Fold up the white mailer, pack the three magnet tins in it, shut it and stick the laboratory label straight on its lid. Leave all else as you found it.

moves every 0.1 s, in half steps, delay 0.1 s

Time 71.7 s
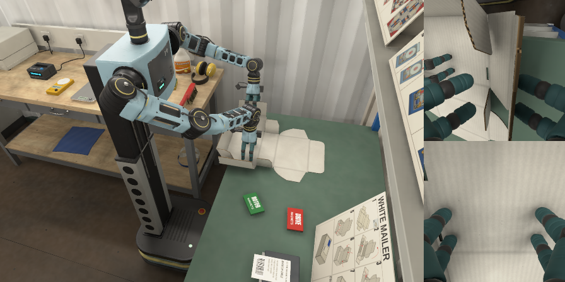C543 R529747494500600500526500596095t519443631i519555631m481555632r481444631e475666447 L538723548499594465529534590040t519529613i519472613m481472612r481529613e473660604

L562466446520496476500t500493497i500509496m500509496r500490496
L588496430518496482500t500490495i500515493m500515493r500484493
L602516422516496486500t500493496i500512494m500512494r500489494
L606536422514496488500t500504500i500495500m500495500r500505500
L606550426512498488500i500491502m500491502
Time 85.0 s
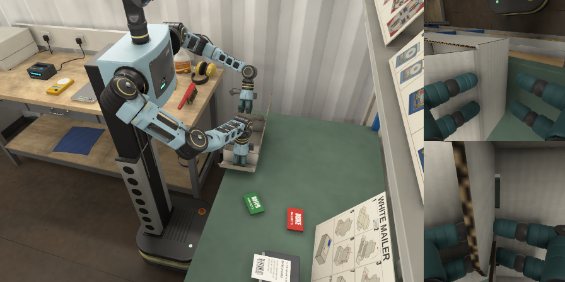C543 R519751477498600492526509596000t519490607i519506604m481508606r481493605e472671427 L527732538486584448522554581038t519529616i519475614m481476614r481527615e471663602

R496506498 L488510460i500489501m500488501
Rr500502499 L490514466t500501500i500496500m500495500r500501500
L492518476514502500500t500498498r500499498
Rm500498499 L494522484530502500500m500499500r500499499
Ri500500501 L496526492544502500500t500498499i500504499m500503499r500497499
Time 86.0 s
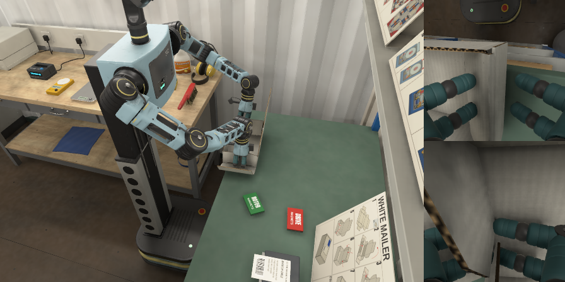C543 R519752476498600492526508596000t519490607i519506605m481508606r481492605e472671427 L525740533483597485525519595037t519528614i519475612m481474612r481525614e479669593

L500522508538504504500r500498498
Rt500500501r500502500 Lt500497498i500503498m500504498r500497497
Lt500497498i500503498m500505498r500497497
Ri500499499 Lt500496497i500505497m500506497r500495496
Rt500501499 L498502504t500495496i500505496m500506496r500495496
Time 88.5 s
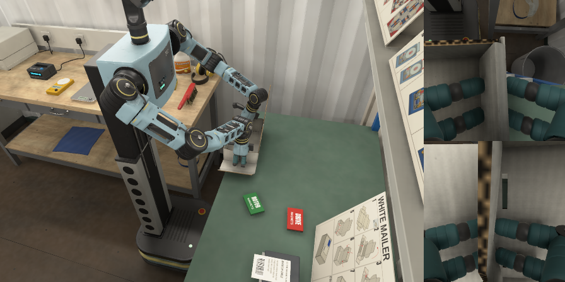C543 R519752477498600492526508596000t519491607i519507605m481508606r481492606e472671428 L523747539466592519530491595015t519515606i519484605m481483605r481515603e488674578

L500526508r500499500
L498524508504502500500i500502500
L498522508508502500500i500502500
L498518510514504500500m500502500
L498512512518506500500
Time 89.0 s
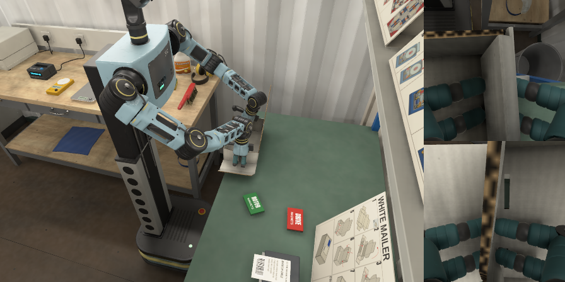C543 R518752477498600492526508596000t519491607i519507605m481507606r481492606e472671428 L524750540470592526532485593014t519515607i519485605m481484605r481514603e489675577

L498504508518508498500t500503500i500498501m500498501r500503501
L498504504514506500500i500497501m500496501r500503500
L498504502
Li500498500m500496502
L496502498502500502500t500504500i500495501m500493503r500504501
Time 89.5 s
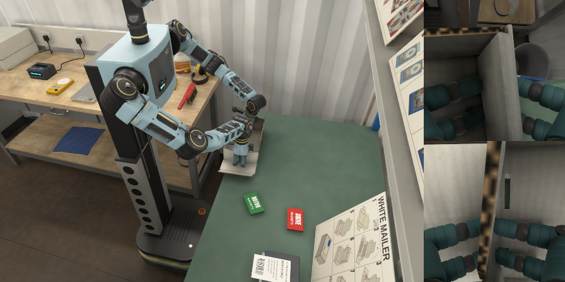C543 R519752477498600492526508596000t519490607i519506605m481507606r481492606e472671428 L524750541472590533535477591021t519519607i519482606m481483604r481517604e490675575

L496494494492498504500t500505502i500493503m500491506r500505504
L494486490482494506500i500492504m500489507r500506505
L494478488478492508500t500503501i500495503m500488507r500505504
L494474488478490508500t500502501i500498502m500489507r500504503
L494472488478490506500i500500501
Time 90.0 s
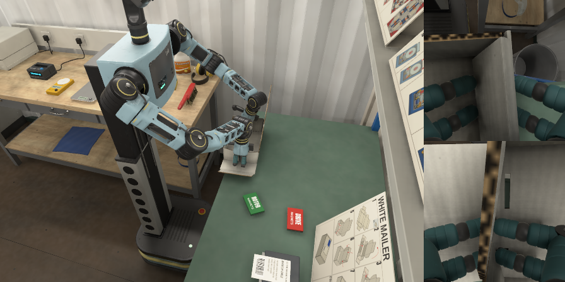C543 R519752477498600492526508596000t519490607i519506605m481507606r481492606e472671427 L523747539468592523532487594033t519524609i519475609m481473611r481523608e489674578

L494474488480492506500
L496480492486494504500m500496500
Lm500498499
Lm500499498
Lm500500497
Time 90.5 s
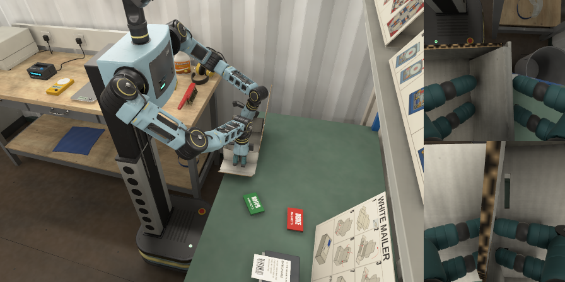C543 R519752477498600492526508596000t519490607i519506605m481507606r481492606e472671427 L523744538465593514528497596033t519525609i519475610m481472613r481525609e488673580

Lm500500497
Lm500500497
Lm500500497
hold
L496498500m500499498
hold
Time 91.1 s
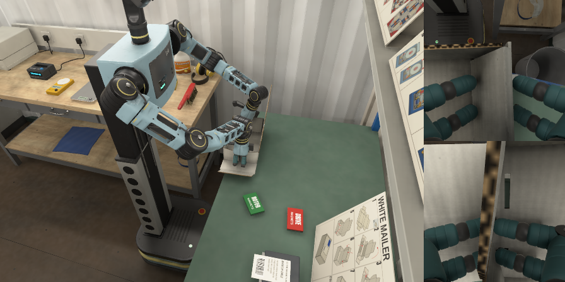C543 R519752477498600492526508596000t519490607i519506605m481507605r481492606e472671427 L523744538465593514528497596033t519525609i519475610m481475609r481525609e488673580

hold
hold
hold
R498504504t500503499i500495497m500493495r500507494 L496498502498498500500t500499499i500502499m500502499r500498499
R500504508500498500500t500507495i500490492m500488490r500512489 L494498506496496500500t500495497i500508496m500508496r500492496
R500502514500496500500t500508495i500489491m500487489r500514488 L492498508494494500500t500491495i500514492m500514493r500486492
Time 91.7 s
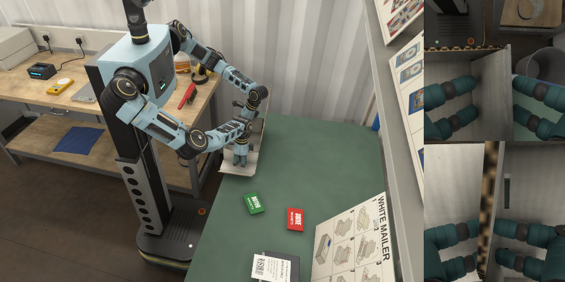C543 R519752477498600492526508596000t519491607i519505604m481507605r481493605e472671428 L522743538465593513528498596030t519523608i519477609m481476608r481523608e487673581

R500502514 L492498510494492500500t500491494i500514491m500516491r500486491
R500504512500496500500 L494500508t500491494i500512492m500514491r500488492
R498506506i500491492 L496502504t500494495i500506497m500508495r500493496
R498508502i500491493 Lm500506497
R498510500 Lt500496496i500504498m500506497r500493497
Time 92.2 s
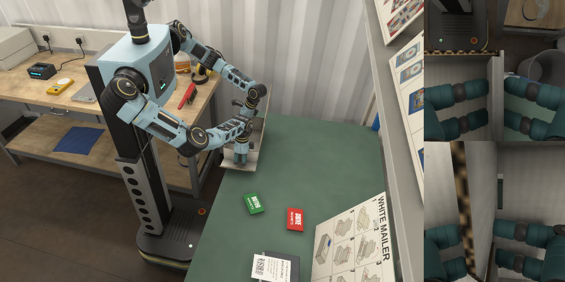C543 R519752479498600492524508597000t519491606i519504604m481506604r481493605e472671430 L521744540464593509524500597010t519515606i519489603m481488603r481513603e486673583

L498500498t500496495i500505497m500507495
L498502500m500506495r500493496
L500506506506504500500t500499498i500502500m500503498r500496499
L502510514514506498500t500503501i500496504m500497503r500502504
L504516518516508496500t500505503i500492506m500493505r500506506
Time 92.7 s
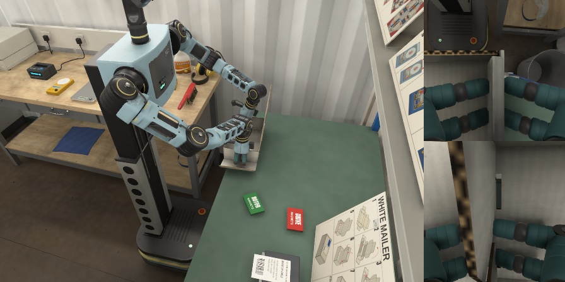C543 R519752480498600492524508597000t519491606i519504603m481506604r481494604e472671431 L522745540465593513526496597011t519515607i519487605m481487605r481513605e486673582

L504524518516508496500i500492505m500493505r500507506
L502530516512506498500i500493504m500494504
L502532512508504498500i500496503m500496503
L500526510r500501500
L498526508504500502500i500499501
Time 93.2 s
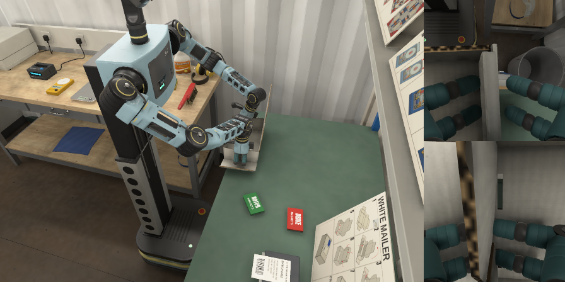C543 R519752479498600492524508597000t519491606i519504604m481506604r481494604e472671431 L523748542469593520529489595024t519519609i519479611m481479610r481519609e487673581

R498510500 L496524508510502504500m500501500
L496520510516504504500i500501500
L496520510522506504500i500501499
L496518510524508504500t500504500i500498499m500498499r500503500
L498514510520506504500
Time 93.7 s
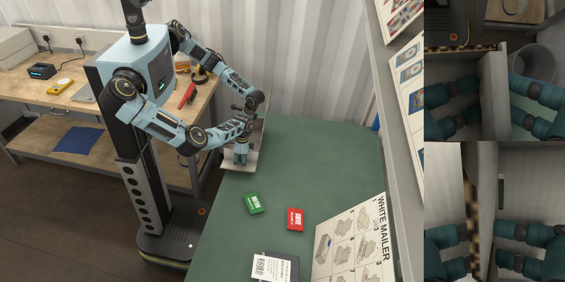C543 R519752479498600492524508597000t519491606i519504604m481506604r481494604e472671431 L523749542472592529532480593024t519519609i519479610m481480608r481520609e488674578

Rt500506496m500489491 L498508510510502504500t500505500i500496499m500494502r500505500
L498498506496496506500i500498499m500493503
L496490500484490508500m500493505
L494482496478488510500t500501500m500493505
L494476494476488508500i500499500m500494504
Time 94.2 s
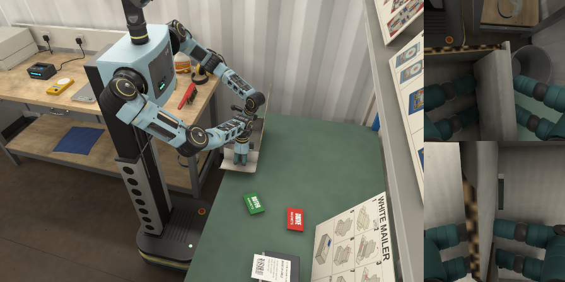C543 R519752479498600492524508597000t519491606i519504604m481506604r481494604e472671431 L522748542470591527531483594032t519524609i519476609m481475609r481524609e488674579

L496474494476488508500m500496502
L496474492478490506500m500497501
L498480494m500498500
hold
L498494498496498502500m500500498
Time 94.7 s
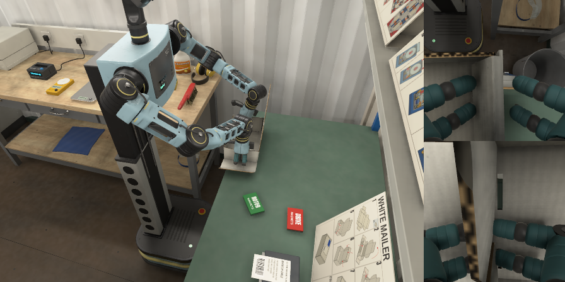C543 R519752480498600492524508597000t518491606i519504604m481506604r481494604e472671431 L522743541465593513526496597033t519525609i519475609m481472612r481525609e486673583

L498498498
Lm500501498
hold
Lt500495500i500505500m500499500r500495500
L498500500m500499500
L498502500498498500500t500495500i500505500r500495500
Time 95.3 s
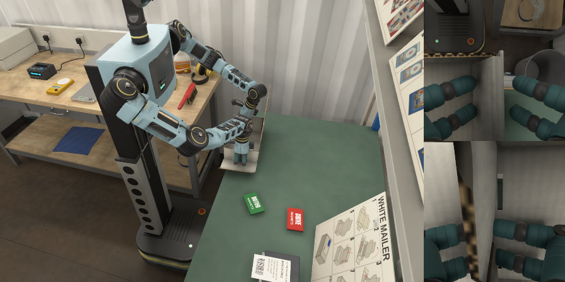C543 R519752480498600492524508597000t518491606i519504604m481506604r481494604e472671431 L522743541464593512526497597029t519522609i519477609m481474611r481523609e486673583

L496504500t500495500i500505500m500500501r500495500
L496504500498496500500t500495500i500499500m500500501r500495500
L496504500t500495500i500499500m500500501r500495500
Lt500495500r500495500
Lt500495500r500495500
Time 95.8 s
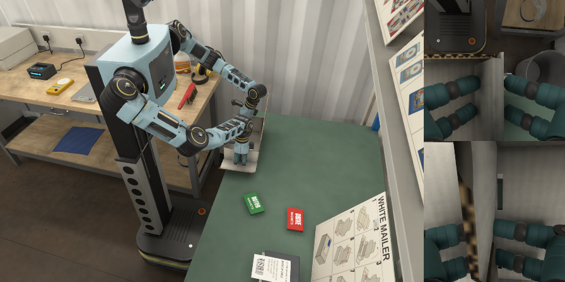C543 R519752480498600492524508597000t518491606i519504604m481506604r481494604e472671431 L521744541464593510524498597019t519514609i519479609m481473612r481515609e486673583

L500502500t500495500r500495500
Lt500499500r500495500
L500504498i500501500r500499500
L500512498502502500500t500498498i500505498m500505498r500497498
L498520498t500495496i500509495m500509496r500494495
